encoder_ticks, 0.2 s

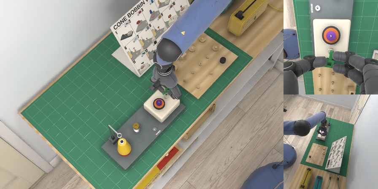R joints 115 26 -128 101 -61 20 -170, 777 -147 970, -5 -1 -100, 88 -47 -4, 12, tips 0 -20 159, 15 13 160, -15 15 160. Torso joints 716. Base. Camera 603 506 2366, 18 -39 -90, -95 -30 -6
3356,2340,592,3192,1349,2272,113,12,0,-20,159,15,13,160,-15,15,160,716,0,0,2048

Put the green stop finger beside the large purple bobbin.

3405,2280,479,3194,1476,2306,106,0,0,-15,156,15,10,159,-15,11,158,717,0,0,2048
